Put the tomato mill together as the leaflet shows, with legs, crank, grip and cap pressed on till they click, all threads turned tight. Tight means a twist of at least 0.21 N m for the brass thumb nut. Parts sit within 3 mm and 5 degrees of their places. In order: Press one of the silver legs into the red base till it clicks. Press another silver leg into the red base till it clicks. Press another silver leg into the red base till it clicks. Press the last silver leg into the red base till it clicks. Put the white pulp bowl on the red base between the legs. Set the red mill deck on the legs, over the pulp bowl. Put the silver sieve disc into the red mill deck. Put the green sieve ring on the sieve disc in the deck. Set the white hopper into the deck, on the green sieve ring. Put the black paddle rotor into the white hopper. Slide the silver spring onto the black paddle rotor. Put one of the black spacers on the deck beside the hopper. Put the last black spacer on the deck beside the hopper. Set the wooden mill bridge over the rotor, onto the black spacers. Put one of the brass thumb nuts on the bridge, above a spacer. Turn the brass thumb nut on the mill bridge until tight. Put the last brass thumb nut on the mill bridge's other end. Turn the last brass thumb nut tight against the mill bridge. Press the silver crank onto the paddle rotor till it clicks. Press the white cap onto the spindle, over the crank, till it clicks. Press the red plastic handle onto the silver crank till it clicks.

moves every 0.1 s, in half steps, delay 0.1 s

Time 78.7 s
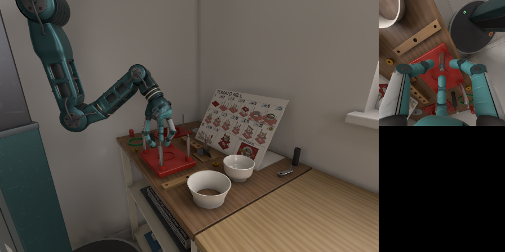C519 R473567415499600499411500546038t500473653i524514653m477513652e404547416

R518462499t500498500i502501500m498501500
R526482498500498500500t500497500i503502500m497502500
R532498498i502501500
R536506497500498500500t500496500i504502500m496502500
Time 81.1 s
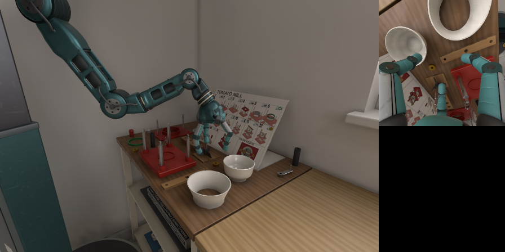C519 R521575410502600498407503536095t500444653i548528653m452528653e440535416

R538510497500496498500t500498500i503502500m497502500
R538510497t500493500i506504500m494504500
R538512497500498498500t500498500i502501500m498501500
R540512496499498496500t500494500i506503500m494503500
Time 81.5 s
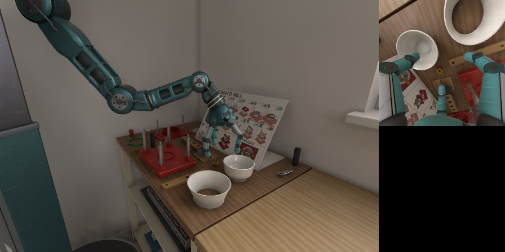C519 R529577410503600498406503534106t500438653i553531653m447531653e446531416

R540510496499496496500t500498500i502501500m498501500
R540510496t500493500i506504500m494504500
R538512497t500499500i501501500m499501500
R538512497500498498500t500494500i506503500m494503500
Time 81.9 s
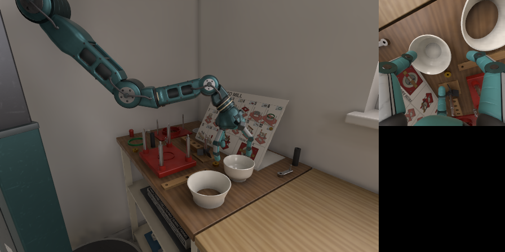C519 R538580409504600498405504532116t500433653i557533653m443533653e453525415

R536512497500496498500t500499499i502501499m498501499
R528514498t500495499i505503499m495503499
R518516498m497502500
R508512499t500497500
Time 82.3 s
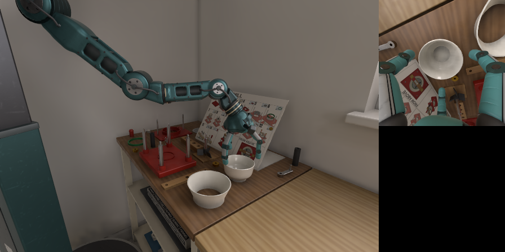C519 R544583408505600498405505530126t500429652i562536652m438536652e459519415

hold
hold
hold
hold
R500508500
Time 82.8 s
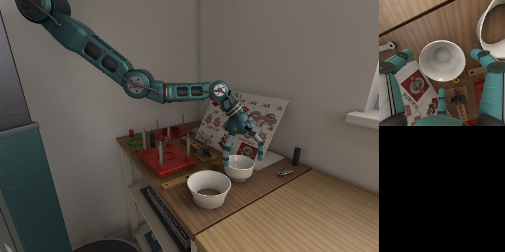C519 R544583408505600498405505530128t500428652i563536652m437536653e459519415

R502518500
R504532497
R504542497
R500538500
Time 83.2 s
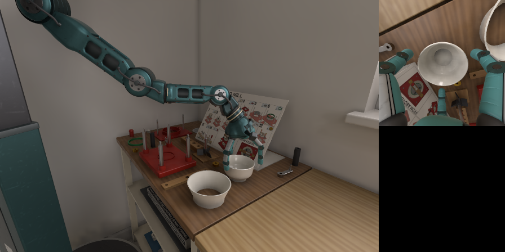C519 R545589408505600498405505530128t500428652i563536652m437536653e460517415

R500524500
R500512500
R500504500
hold
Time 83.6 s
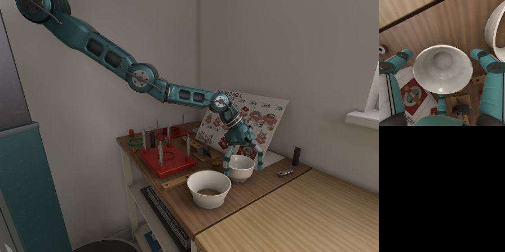C519 R545593408505600498405505530128t500428652i563536652m437536653e463514415

Rt500505500i497498500m502499500
Rt500511500i492495500m507496500
Rt500513500i489494500m510494500
Ri489494500m510494500
Ri489494500m510494500
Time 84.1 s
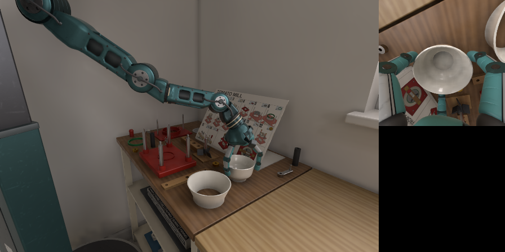C519 R545593408505600498405505530105t500441652i553530652m446531653e463514415

Rt500502500i499500500m510494500
Rt500496501i495497500m504498500
Rt500505501i484491499m513492499
Rt500515500i473484497m522487497
Rt500518499i473484496m524486497
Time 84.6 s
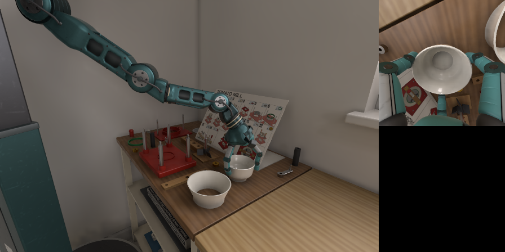C519 R545593408505600498405505530100t500440653i550529652m451529653e463514415

R500496500i474484496m524486497
R500486500i474484496m524485497
R498474500i474484496m524485497
R482464501i474483496m523485497
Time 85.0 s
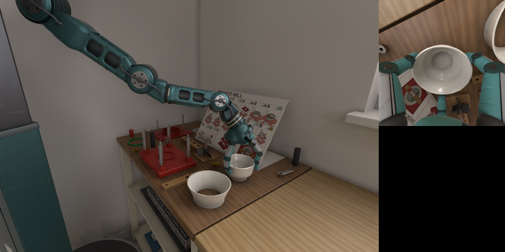C519 R545592408505600498405505530098t500442653i550529652m451528653e462515415

R464456499i474483496m523485497
R445452500i474483496m523485497
R429444500i474483496m523485497
R415442502i474483496m523485497
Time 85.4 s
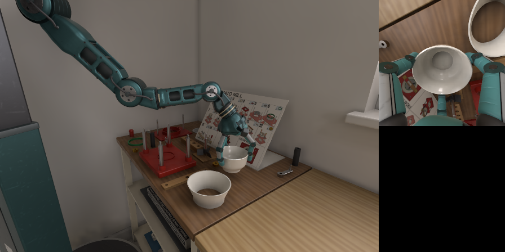C519 R536583408505600498405506530098t500442653i550529652m451528653e452526415

R411440500i474483496m523485497
R412440504500498502500i474482496m523484497
R412442508i474482496m523484497
R415446516i475482496m523484497
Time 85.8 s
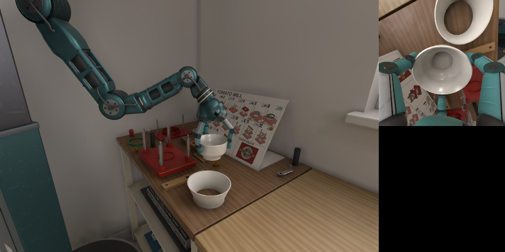C519 R515569409506600498405506529098t500442653i550529652m451528653e434538415

R419450525i475482495m523484496
R420454535i475482496m523484496
R421460543i475482496m523484496
R425464553501502504500i475481495m523484496
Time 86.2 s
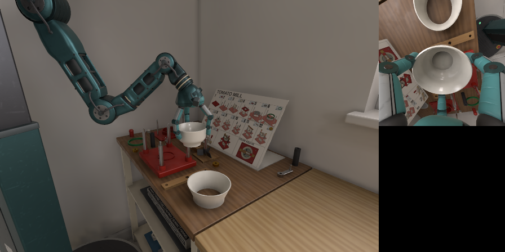C519 R498559416505600498405506529098t500442653i550529652m451528653e425542418

R428470565i475481495m523484496
R435476570i475481495m523484496
R441486567i475481495m523484496
R450498560i475481495m522483496
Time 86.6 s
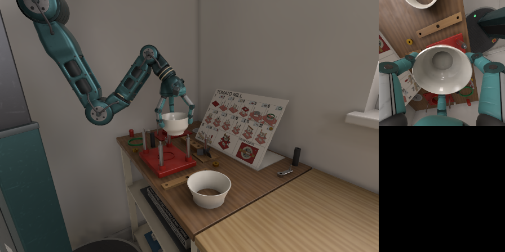C519 R483554429504600498405505530098t500442653i550529652m451528653e419544422

R457510552i475481495m522483496
R465522541i475481495m522483496
R474534530i475480495m522483496
R483548521i476480495m522483496
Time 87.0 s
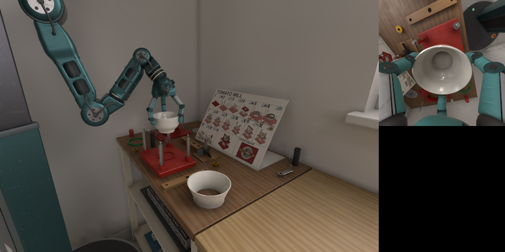C519 R476559439504600498405504530098t500442653i550529652m451528653e412545423

R492560513i476480495m522483496
R497566505i476480495m522483496
R498568500502498500500i476480495m522483496
R500564500i476480495m522483496
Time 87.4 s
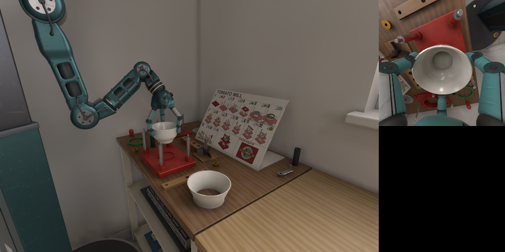C519 R474572440504600499405504530098t500442653i550529652m451528653e404547420

R500548500i476480495m522482496
R500528500i476480495m522482496
R500512500i476479495m522482496
Ri476479495m522482496
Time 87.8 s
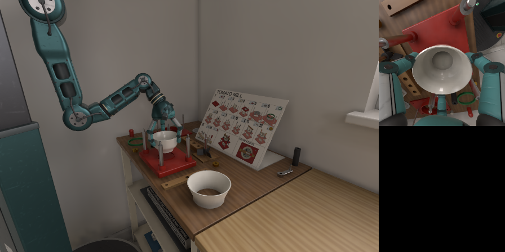C519 R474580440504600499405504529098t500442653i550529652m451528653e401547418

Ri476479495m521482496
Ri476479495m521482496
Ri476479495m521482496
Ri476479495m521482496
Ri477479496m521482497
Ri477479496m521482497
R500502500t500516499i477479495m521482496
R500512502498500500500i477479495m521482496
R498520502i477479496m521482497
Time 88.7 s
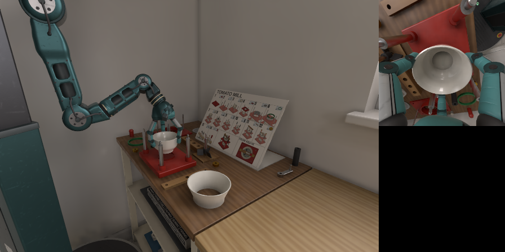C519 R475581440504600499405504530098t500442653i550529652m451528653e401547418

R498526502498500500500i477479496m521482497
R500528502i477479496m520482497
R500524500i477479496m520482497
R500516500i477479496m520482497
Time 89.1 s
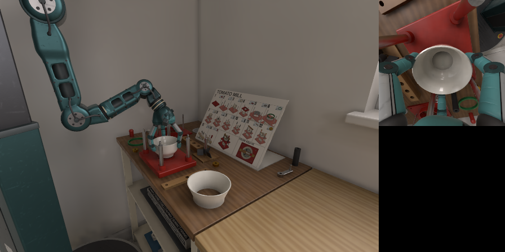C519 R475587441504600498405504529098t500442652i550529652m451528653e400548417

R498508500i477479496m520482497
Ri477479496m520482497
Ri477478496m520482497
Ri477478496m520482497
R500502500t500510500i486488499m512489499
Rt500502500i498498500m502498500
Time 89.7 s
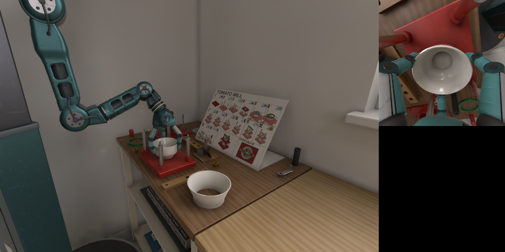C519 R474587441504600498405504530101t500441652i551529652m450529653e399548417

Rt500499500i501500500m499500500
Rt500499500i501501500m499501500
Rt500498500i501501500m499501500
Rt500498500i502501500m498501500
Rt500493500i507504500m493504500
hold
Rt500496500i504502500
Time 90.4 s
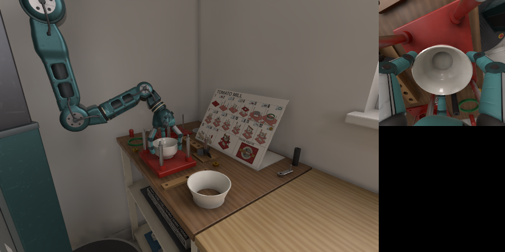C519 R474588441504600498405504530115t500434652i557533652m444532653e399548417

hold
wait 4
R500496500
R500484500
R500468500
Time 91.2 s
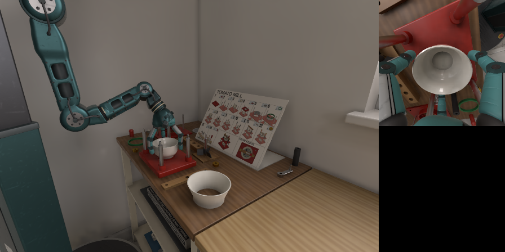C519 R474587441504600498405504530117t500433652i558533652m442533653e399548417

R500448500
R501436504
R499436510500498500500
R499444522500492500500i501500500m499501500
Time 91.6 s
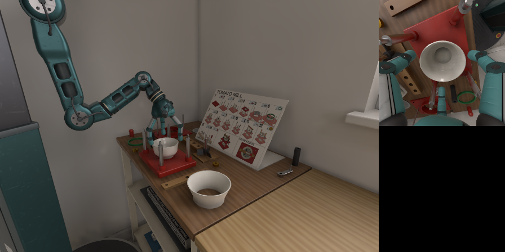C519 R474574442504600498404505529117t500433652i558533652m442533653e403547420

R500458540500486500500
R500472561500478502500t500499500
R499488581500472502500
R497500595500466502500t500499500i501501500m499501500
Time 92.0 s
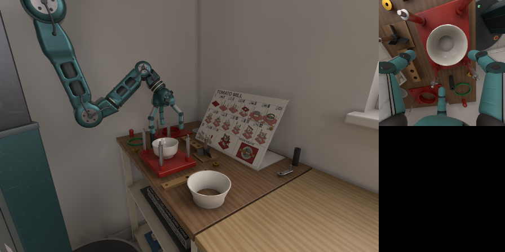C519 R474568454504600498401504514119t500432652i558534652m442534653e409546425

R496504602500464500500t500499500
R498504603500462500500t500499500
R498504603502462500500
R498504603502464502500t500499500i501501500m499501500
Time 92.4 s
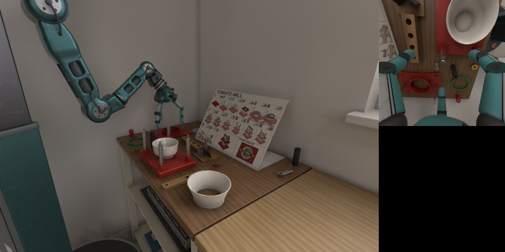C519 R474569476504600499401504487120t500431652i559534653m441534653e413544433

R498504603502464502500
R498504603502464500500t500499500m498501500
R496504604504464499500t500499500
R496502602504462499500t500499500i501501500
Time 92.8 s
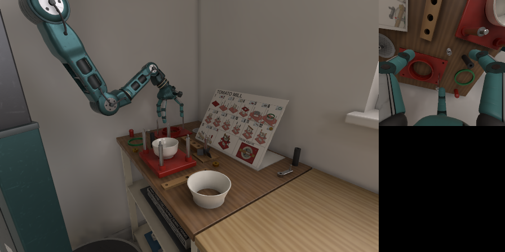C519 R473570498503600500408503461123t500430653i560535653m439535653e418539444

R498502601502462500500t500499500
R500504599502466500500t500499500
R499504591502468500500
R498506573502474500500
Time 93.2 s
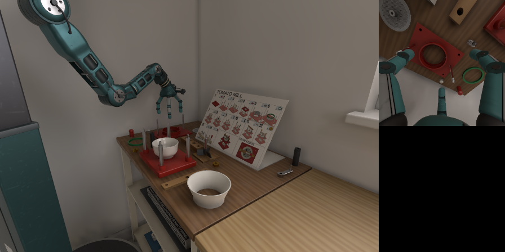C519 R473570519503600502421503439124t500429653i561535653m439535653e422533455

R500510544502484500500
R501514518
R499508504502498500500
R500502500
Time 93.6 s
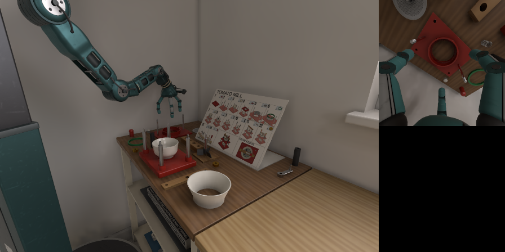C519 R473573525503600502426504433124t500429653i561535653m439535653e423531458

hold
hold
hold
R500506498t500502500i499500500
R502512498t500508501i491495501m508495501
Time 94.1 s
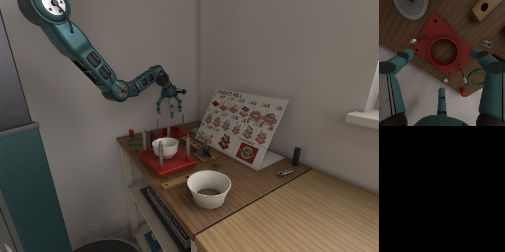C519 R473573525503600503426504433124t500429653i561535653m439535653e423531458

R502518498t500503500i499499500m501500500
R502524500t500504501i495497501m505497501
R500538500t500515500i481489500m519489500
R500550500t500499500i498499500m501500500
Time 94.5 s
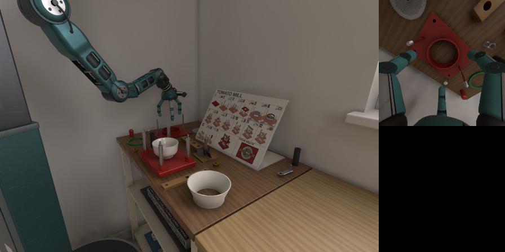C519 R473578525503600503426504433106t500438654i552530654m447531654e423531457

R500562500t500510499i487492499m514492499
R500566500502500498500t500491499i512507499m489506498
R500566500i510506499
R500564500
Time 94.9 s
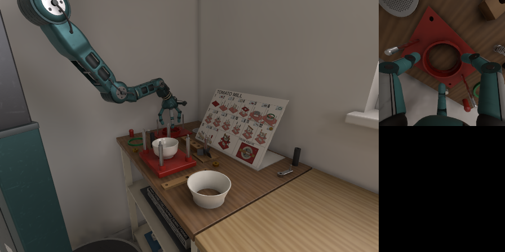C519 R473592525503600503426504433108t500436653i553531653m447531653e422532456

R500548500
R500532500
R500514500
hold
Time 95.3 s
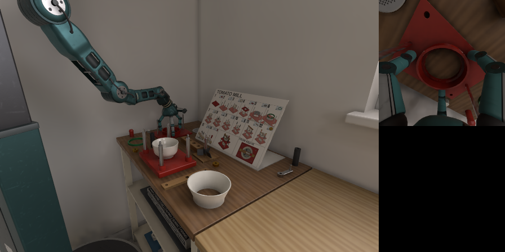C519 R473600525504600503426505433117t500433653i558533653m442533652e422532457

hold
Rt500506500i498499500m503498500
Rt500509500i493496500m508495500
Rt500507500i490494500m510494500
Rt500506500m501500500
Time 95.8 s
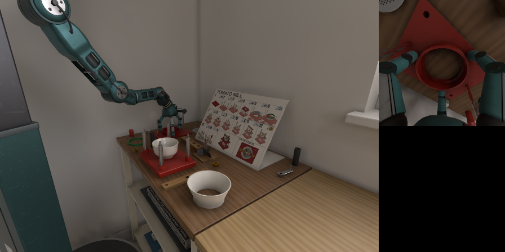C519 R473600525504600503426505433107t500440653i554531653m445531652e422532457

Rt500503500i492495500m510494500
Rt500520499i471483497m531482497
Rt500535494i453473487m550471486
Rt500540491i448470482m554469481
hold
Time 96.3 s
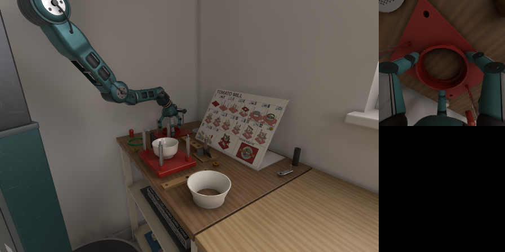C519 R473600525504600503426505433102t500442652i552530652m447530652e422532457

R500494500
R500488500
R500482502
R500482502
R500488500
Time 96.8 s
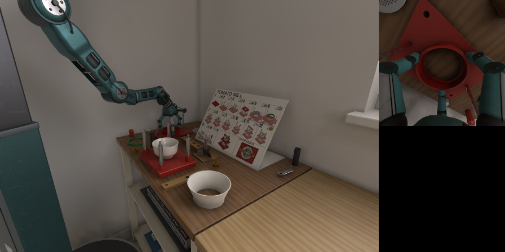C519 R473598525504600503426505433102t500442652i552530652m447530652e422532456

R500490500
hold
hold
hold
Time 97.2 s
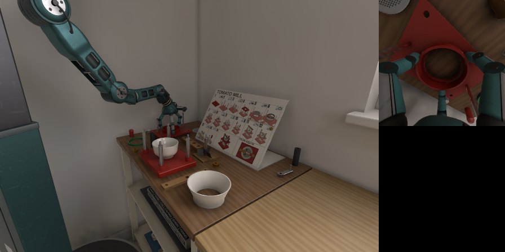C519 R473597525504600503426505433102t500442652i552530652m447530652e422532456

R500488500e500490500
R500476500e500476500
R500460500e500462500
R498448498e500458500
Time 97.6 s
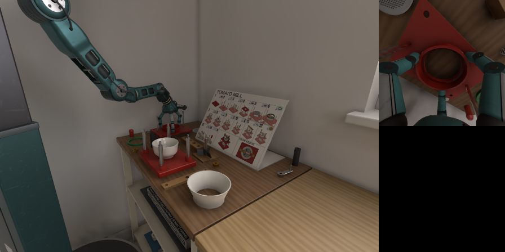C519 R474593525504600503426505433102t500442652i552530652m447530652e422528456

R498440498e500456498
R498444498e500456500
R500452500e502454502
R500454500e502456502
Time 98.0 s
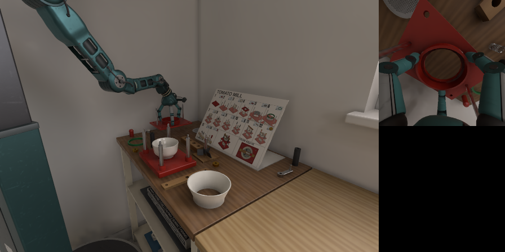C519 R473581525504600503426505433102t500442652i552530652m447530652e422518456

R500456500e500458500
R500454498e500458500
R500454498e500456500
R500454500e502456502
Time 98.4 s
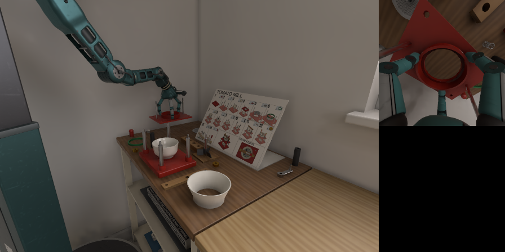C519 R473573525504600503426505433102t500442652i552530652m447530652e422511456

R500460500e502456502
R500472500e502460502
hold
hold
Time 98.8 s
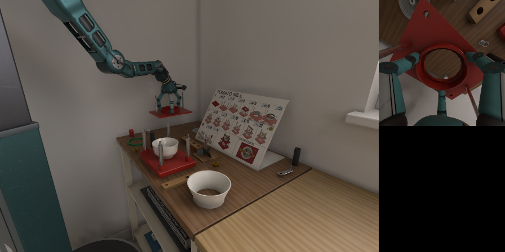C519 R473567525504600503426505433102t500442652i552530652m447530652e422502456

hold
hold
hold
R498482498
R499470492500502500500
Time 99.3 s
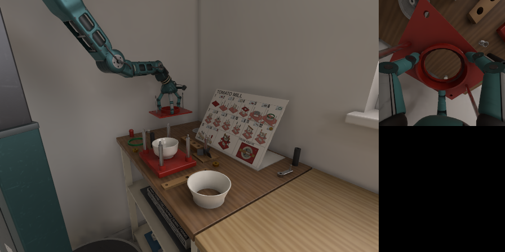C519 R473567525504600503426505433102t500442652i552530652m447530652e422502456

R500470472500514502500
R501478449500526502500
R501486435500534500500
R500490429498538500500
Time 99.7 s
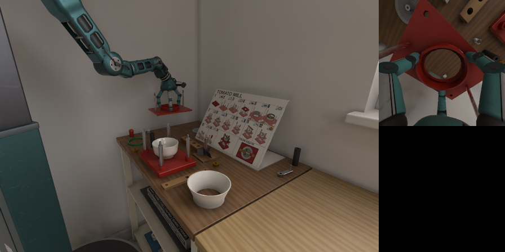C519 R474562518503600503418505443102t500442652i552530652m447530652e419506450

R500494427498538502500
R502494429500538502500
R502496427498538502500
R502496427498538500500
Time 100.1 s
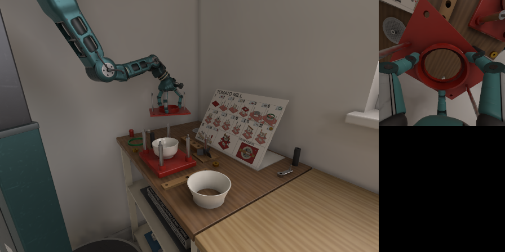C519 R474561503503600502405504468102t500442652i552530652m447530652e415510442

R500496429498538500500
R500496429498538500500
R502496427498538500500i448471482
R500496427500536500500i448471482
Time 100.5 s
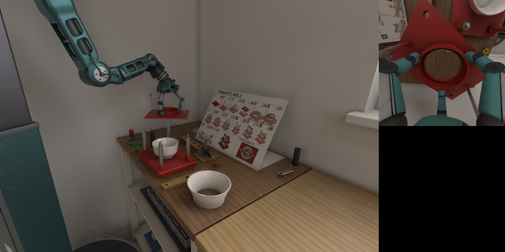C519 R474561487503600501400503496102t500442652i552530652m447530652e412513435

R500496429500538502500i448471482
R500494429498538502500i448471482
R502494429498538500500i448471482
R502496427498538500500i448472482
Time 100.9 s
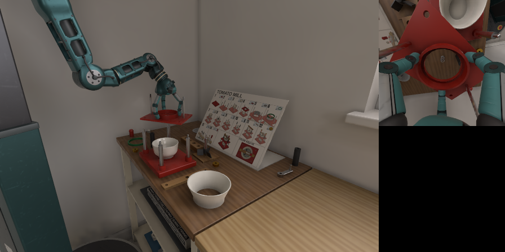C519 R474560474502600500402502521102t500442652i552530652m447530652e410515431

R502496427498538500500i448472482
R500496429498536500500i448472482
R500496429498536500500i448472482
R500496429500538500500i448472482
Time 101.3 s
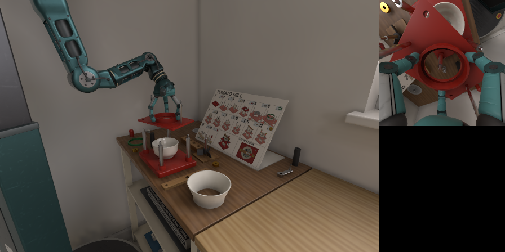C519 R474560456502600499413502550102t500442652i552530652m447530652e407516425

R500496429498538500500i448472482
R501496435498534498500i448472482
R500504454498524500500i448472482
R500510474500514500500i448472482
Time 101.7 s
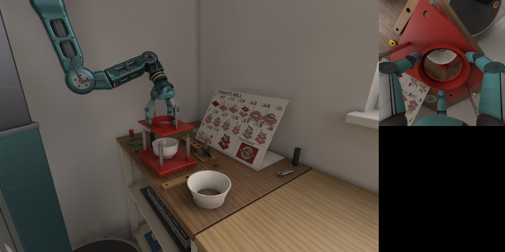C519 R475560444502600498428503569102t500442652i552530652m447530652e406516422

Ri448472482
Ri448472482
Ri448472482
Ri448472482
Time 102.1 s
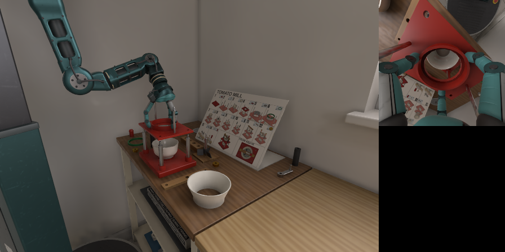C519 R475562440502600498432503574102t500442652i552530652m447530652e406516421

Ri448472482
Ri448472482
Ri448472482
Ri448472482
R500500500i448472482
R500506498498500500500i447472482
R500514498i447472482
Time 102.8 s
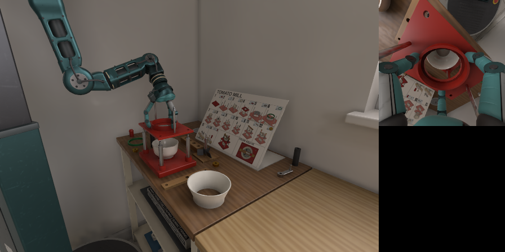C519 R475562440502600498432503573102t500442652i552530652m447530652e406516421

R500518498i447472482
R500520500i447472482
R500522500i447472482m553469481
R498520500i447472482
